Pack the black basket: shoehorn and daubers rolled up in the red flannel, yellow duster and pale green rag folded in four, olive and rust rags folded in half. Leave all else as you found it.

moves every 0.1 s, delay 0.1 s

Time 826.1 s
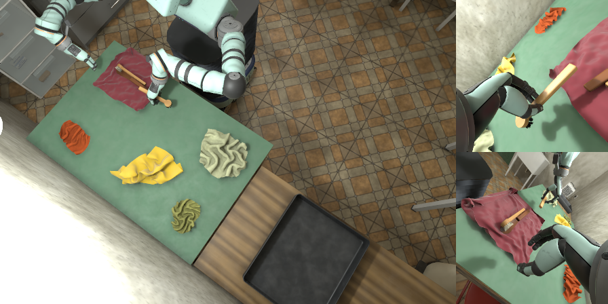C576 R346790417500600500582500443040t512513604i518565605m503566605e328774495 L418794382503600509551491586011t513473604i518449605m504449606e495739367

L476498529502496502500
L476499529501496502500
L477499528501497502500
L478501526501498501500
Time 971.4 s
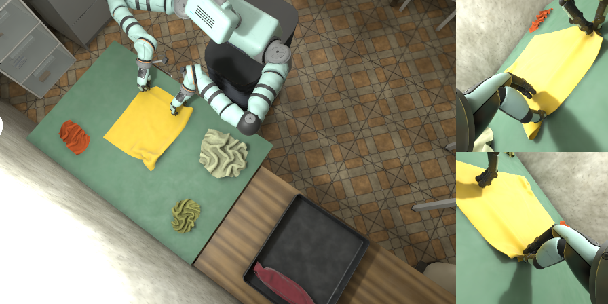C576 R405808397498600495458495409000t511531604i518540605m506542605e377767484 L442808373496600497570505571037t513486604i518436605m503436605e515764340

L502485499500501500500
L500480496500502499500
L497477490501504499500
R501498500 L494476484501507499500
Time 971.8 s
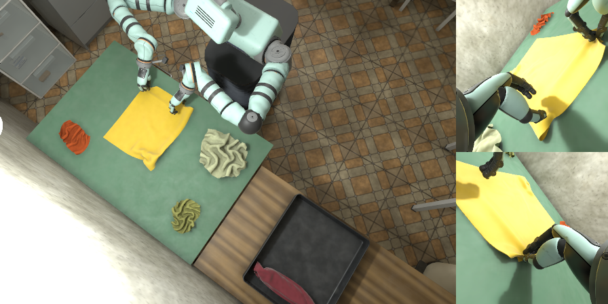C576 R405808397498600495458495409000t511531604i518540605m506542605e377767484 L441800371497600497573504568037t513486604i518436605m503436605e517761339

L492478480501509498500
L490479479502509498500
L488482478502508499500
L486487478501508500500
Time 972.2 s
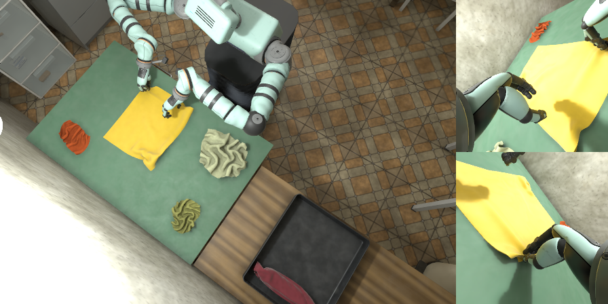C576 R405808396498600495458495409000t511531604i518540605m506542605e377767484 L436792361500600500581500558037t513486604i517436605m503436605e519762338

L485492477500508500500
L484497476499508500500
L483499476499508501500
L482499476500508501500
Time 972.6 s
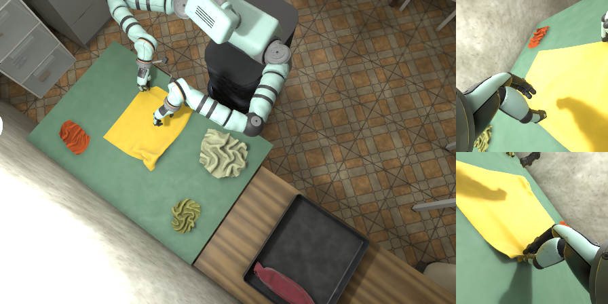C576 R405808396498600495458495409000t511531604i518540605m506542605e377767484 L428790351501600500588499547037t513486604i517436605m503436605e517766339

L483498477500507501500
L484498478499507501500
L485499480499506501500
L488499483499505501500
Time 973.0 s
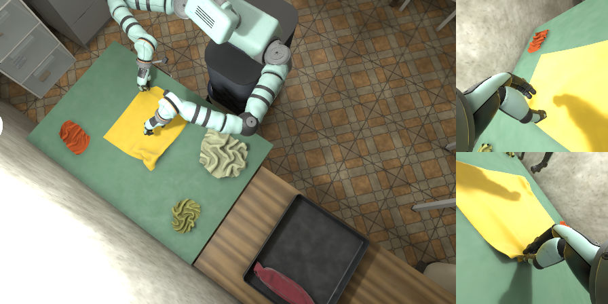C576 R405808396498600495458495409000t511531604i518540605m506542605e377767484 L421790340501600500593499538037t513486604i517436605m503436605e512769341

L492499489499504501500
L497498495
hold
hold
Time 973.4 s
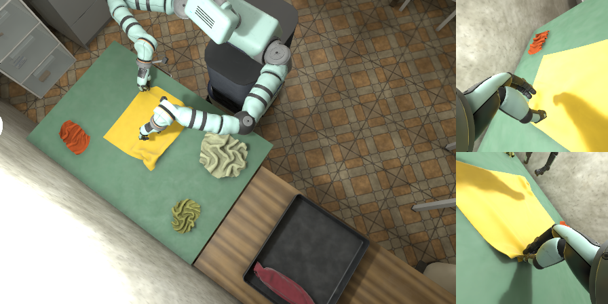C576 R405808396498600495458495409000t511531604i518540605m506542605e377767484 L418790337500600500594500534037t513486604i517436605m503436605e510769342

L502499501
R502498500
R503498499 B500498500
R504498499 B500497500
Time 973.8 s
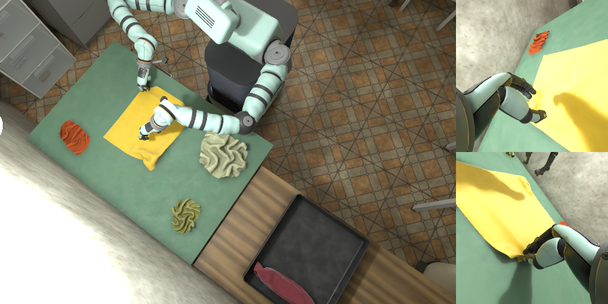C576 R405808396498600495458495409000t511531604i518540605m506542605e376767484 L418790337500600500594500534037t513486604i517436605m503436605e510769342

R504499499 B501496500
R506498498 B501494500
R508498496 B501492500
R509498496 B501491500
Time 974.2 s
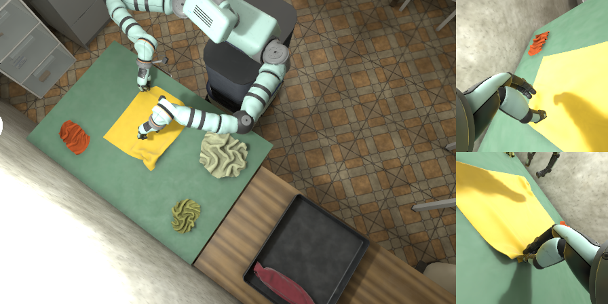C576 R405808396498600495458495409000t511531604i518540605m506542605e374768482 L416790338500600500594500534037t513486604i517436605m503436605e508769343

R510499496 B501490500
R511499496 B501489500
R512498495 B502488500
R513498494 B502487500
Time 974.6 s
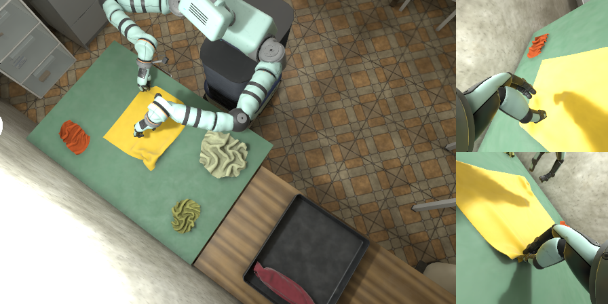C576 R405808396498600495458495409000t511531604i518540605m506542605e369769478 L412790341500600500594500534037t513486604i517436605m503436605e504769345

R513499493 B502486500
R514498494 B502485500
R515498494 B502485500
R515498493 B502485500
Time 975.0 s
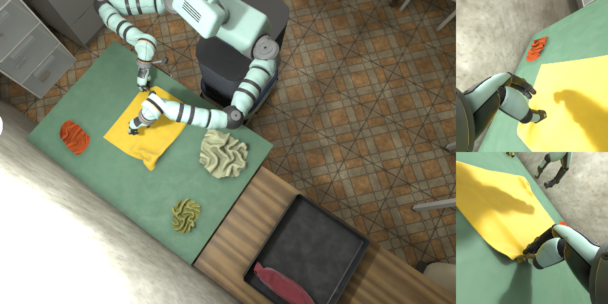C576 R405808396498600495458495409000t511531604i518540605m506542605e364771473 L406790344500600500594500534037t513486604i517436605m503436605e498769348

R516498492 B502484500
R516499493 B502483500
R515498493 B502483500
R515498493 B502484500
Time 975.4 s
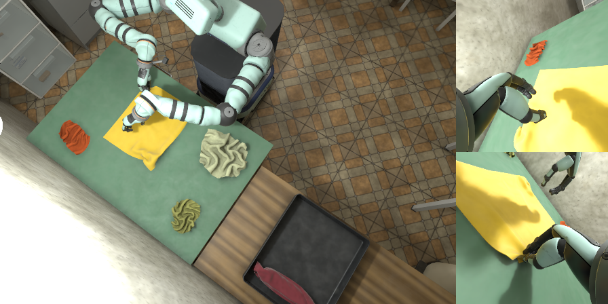C576 R405808396498600495458495409000t511531604i518540605m506542605e359771468 L399790347500600500594500534037t513486604i517436605m503436605e491769352

R515498493 B502485500
R515498493 B502485500
R515498493 B501485500
R514498494 B501486499
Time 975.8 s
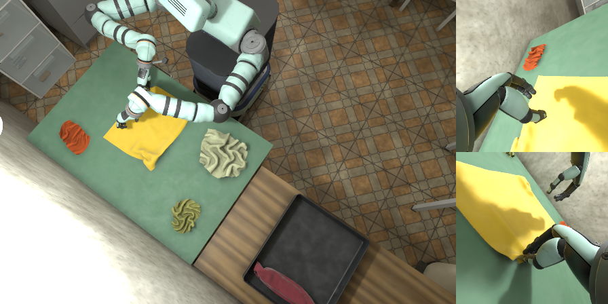C576 R405808396498600495458495409000t511531604i518540605m506542605e355771463 L393790350500600500594500534037t513486604i517436605m503436605e486769355

R513498495 B502486499
R512498495 B502487500
R511499495 B501489501
R510498496 B501490500
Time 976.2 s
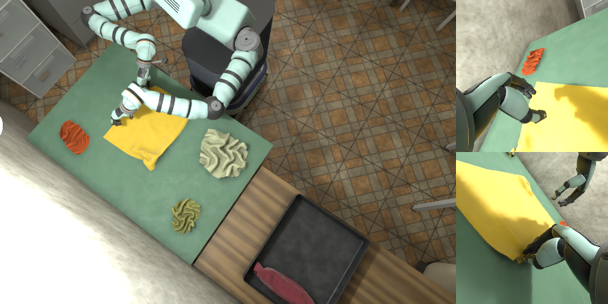C576 R405808396498600495458495409000t511531604i518540605m506542605e353771460 L388790353500600500594500534037t513486604i517436605m503436605e481769358

R510498497 B501491500
R508498497 B501492500
R507498497 B501494500
R505498498 B501495500
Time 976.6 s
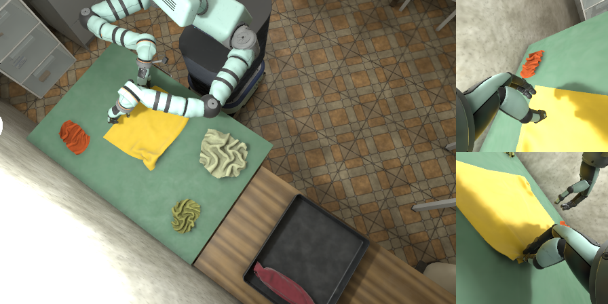C576 R405808397498600495458495409000t511531604i518540605m506542605e352770458 L385790355500600500594500534037t513486604i517436605m503436605e477769359

R504498499
R503499500 B500498500
hold
R501498501
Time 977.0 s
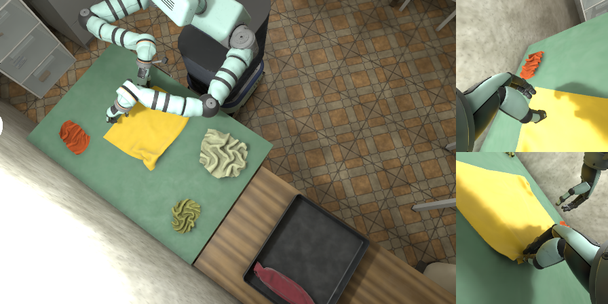C576 R405808397498600495458495409000t511531604i518540605m506542605e351770457 L384790355500600500594500534037t513486604i517436605m503436605e476769360

hold
hold
L493502494500503500500t500497500i500501500m500502500
L485505487500506500500t500495500i500502500m500501500
L482507484500507500500t501486497i500508499m500504499
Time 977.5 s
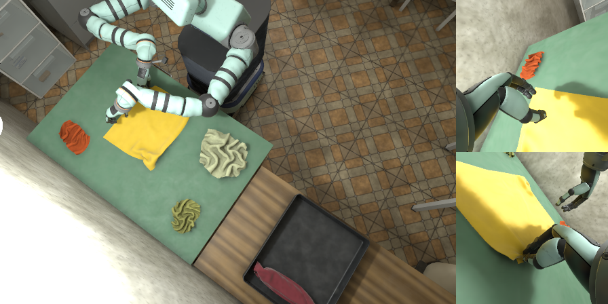C576 R405808397498600495458495409000t511531604i518540605m506542605e351770457 L382791353501600500595500531035t513484604i517437605m503437605e473770362

L482508484500508501500t500497500i500501500m500501500
L482509484500508501500t500503500
L483511486499507501500
L487515490499504501500
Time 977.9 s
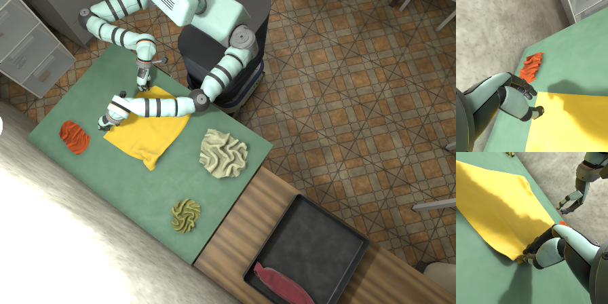C576 R405808397498600495458495409000t511531604i518540605m506542605e351770457 L373796346501600501598499520029t513480604i518439605m503438605e463770369

L491517494
L494516497
L497513499
L500507500
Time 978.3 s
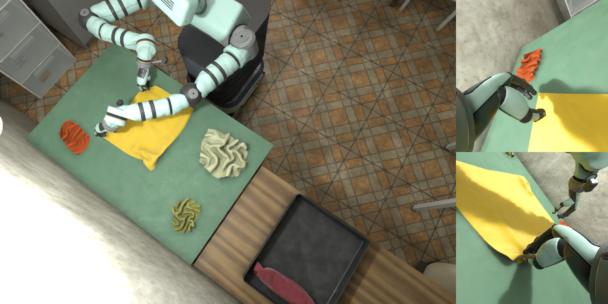C576 R405808397498600495458495409000t511531604i518540605m506542605e351770457 L369804343500600501598500518032t513483604i518438605m503438605e459772374

hold
hold
hold
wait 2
L504498502
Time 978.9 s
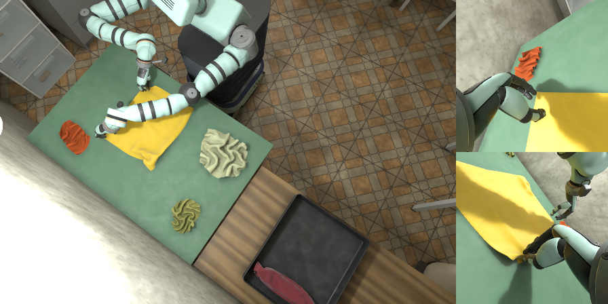C576 R405808397498600495458495409000t511531604i518540605m506542605e351770457 L368805343500600500598500518032t513483604i518438605m503438605e458772374

hold
hold
hold
L503502502
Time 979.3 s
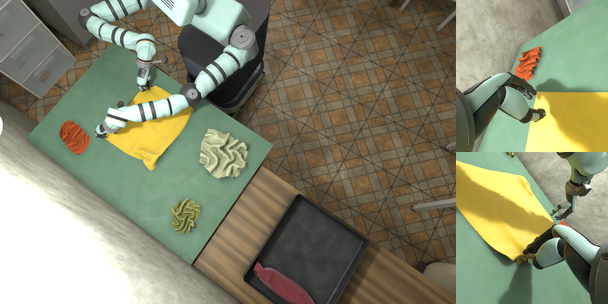C576 R405808397498600495458495409000t511531604i518540605m506542605e351770457 L369805343500600500598500518032t513483604i518438605m503438605e459772373

L503506502
L502508501
L502508502
L503507502
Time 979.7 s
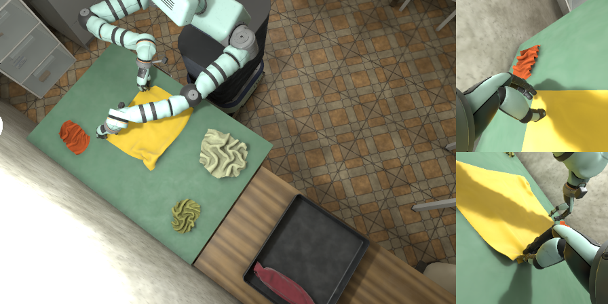C576 R405808397498600495458495409000t511531604i518540605m506542605e351770457 L369808343500600500598500518032t513483604i518438605m503438605e459775373

L503506501
hold
hold
hold
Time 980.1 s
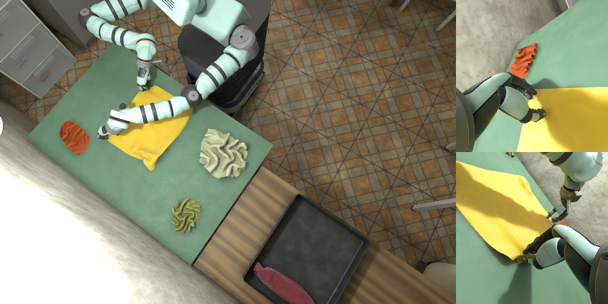C576 R405808397498600495458495409000t511531604i518540605m506542605e351770457 L369810343500600500598500518032t513483604i517438605m503438605e460776373

Lt500500501
Lt500498501i500502501m500502501
L503501502t500495500i500504500m500504500
L505502502t500495500i500505500m500505500
Lt500494500i500506500m500505500
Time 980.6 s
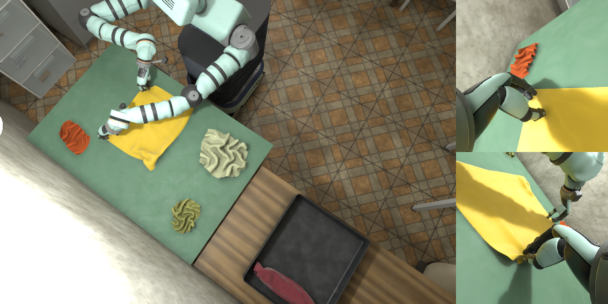C576 R405808397498600495458495409000t511531604i518540605m506542605e351770457 L369810343500600500598500518027t512481605i517440605m503441605e460776372

L505502501t501495500m500505500
L505502501t500495500i500506500m500505500
L505502501t500495500i500507500m500505500
L505502502t500494499i500507499m500505500
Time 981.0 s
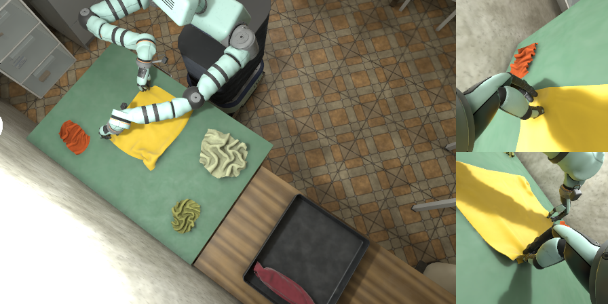C576 R405808397498600495458495409000t511531604i518540605m506542605e351770457 L370810343499600500598501518018t512476605i518444606m503447605e462777371

L505502502t500494499i500504499m500505500
L506502501t500494500i500502499m500505500
L506502501m500505500
Lt500496500m500505500
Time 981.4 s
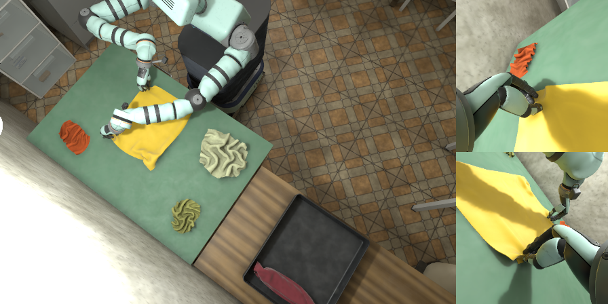C576 R405808397498600495458495409000t511531604i518540605m506542605e351770457 L371810343499600500598501518008t513470605i517447605m503452605e464778369

Lt500495500m500505500
Lt500495500m500505500
Lt500495500m500505500
Lt500493499m500506500
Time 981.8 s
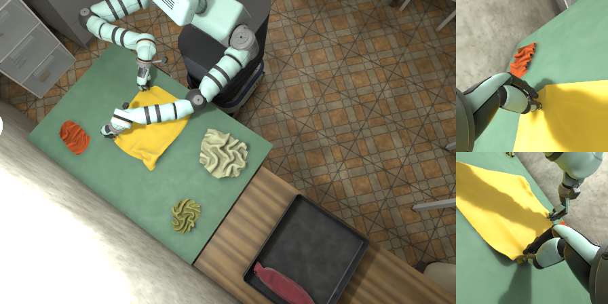C576 R405808397498600495458495409000t511531604i518540605m506542605e351770457 L372810343500600500598500518002t513467605i517447605m503457606e464778369

Lt500491497i500504499m500503499
Lt502478491i500513496m501507496
Lt504468482i499520491m501511493
Lt503470481i499519491m501511493
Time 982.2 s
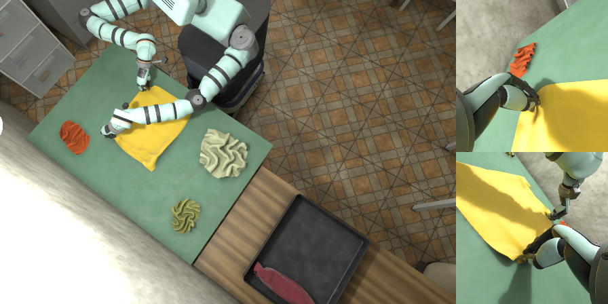C576 R405808397498600495458495409000t511531604i518540605m506542605e351770457 L372810343500600500598500518000t514458603i518452604m504461604e464778369

L502500501
L502498501m500507496
L502497501t505478485m500503499
L502496501
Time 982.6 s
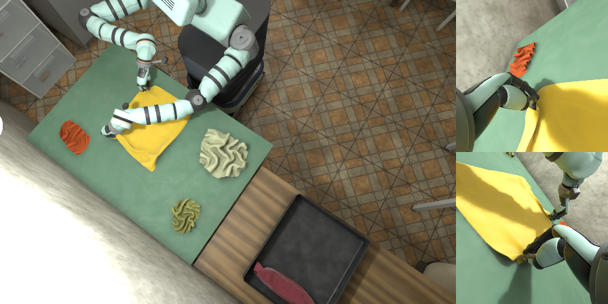C576 R405808397498600495458495409000t511531604i518540605m506542605e351770457 L372810343500600500598500518000t512453601i518452604m504467600e464778369

L502495501
hold
L502497502
L503495502500500501500
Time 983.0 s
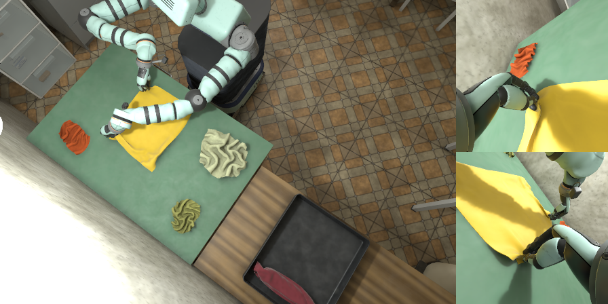C576 R405808397498600495458495409000t511531604i518540605m506542605e351770457 L372809343500600500598500518000t512454601i518452604m504468600e464777369

L503492502499500502500
L503491502499501503500
L503492502
L503492502500500502500
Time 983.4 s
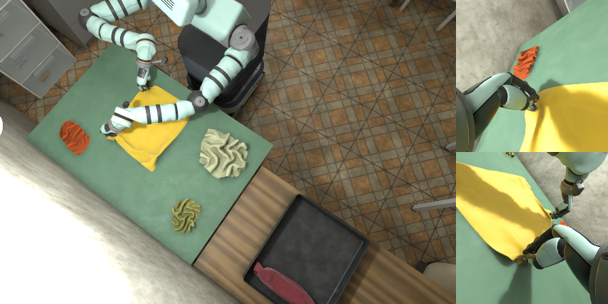C576 R405808397498600495458495409000t511531604i518540605m506542605e351770457 L372806344497600499599503517000t512454601i518452604m504468600e466777367

L502493502500500502500
hold
Lm500501498
Lm500501498
Lt505480487i499517492m500501499
Lt503487492i500511495m499498501
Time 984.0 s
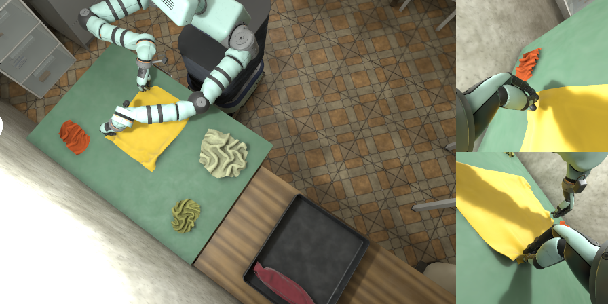C576 R405808397498600495458495409000t511531604i518540605m506542605e351770457 L372805344495600499598505517000t512453601i517452604m504467600e467777367

Lt502495496i501506498m499495502
L501499501t501503500i501501500m499493504
Lt500509502i500497502m499493504
hold
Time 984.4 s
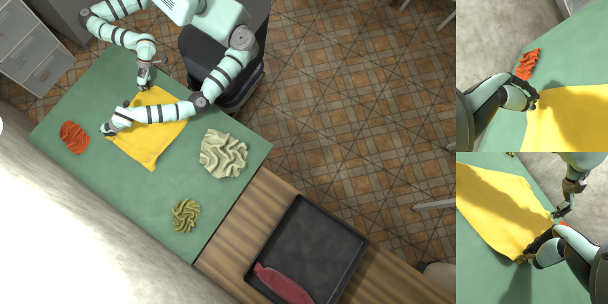C576 R405808397498600495458495409000t511531604i518540605m506542605e351770457 L372805344495600499598505517000t513455600i519450605m504465601e466777367

hold
L501498500498503500500t498506502i500499500m499494502
L501498498496507499500t498515503i499493500m499488502
L500497498496509498500t498526503i499486500m498477502
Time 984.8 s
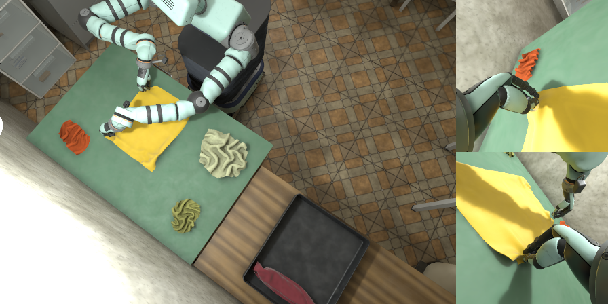C576 R405808397498600495458495409000t511531604i518540605m506542605e351770457 L372805343496600497599505512000t513462602i519447606m503457603e466777367

L500497498496509498500t498528502i499485500m499476501
L501498499495509499500t500519500m501483500
L501498499495509499500
L501498499496509498500t501503500
